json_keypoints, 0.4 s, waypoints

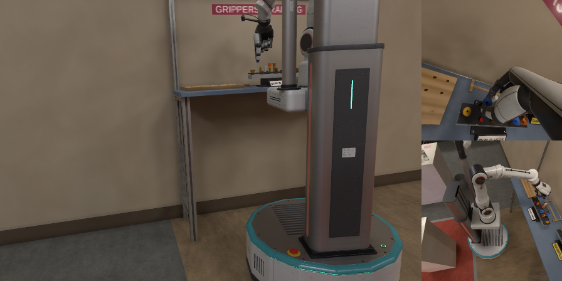R 567 135 1013, 4 0 -100, 99 -15 4, 5, tips 31 45 177, 30 86 179, 8 57 91, -14 54 84, -30 53 77. Base. Camera -1214 513 934, 98 -4 -21, -5 -100 -5
{"arm": {"points": [562.1, 135.0, 1133.0, 555.1, 137.2, 1012.5, 579.8, 133.4, 1013.6], "thumb": [31.2, 45.1, 176.9], "index": [29.5, 85.6, 178.7], "middle": [7.8, 57.2, 90.6], "ring": [-13.6, 53.7, 84.1], "little": [-30.2, 53.2, 77.1]}, "base": [0.0, 0.0, 0.000]}

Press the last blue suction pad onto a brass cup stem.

{"arm": {"points": [562.9, 122.0, 1116.9, 558.8, 122.8, 996.6, 578.5, 119.7, 997.6], "thumb": [32.1, 58.3, 173.5], "index": [29.4, 72.9, 175.1], "middle": [7.8, 56.5, 91.2], "ring": [-13.8, 53.9, 83.5], "little": [-29.5, 53.2, 77.4]}, "base": [0.0, 0.0, -0.001]}
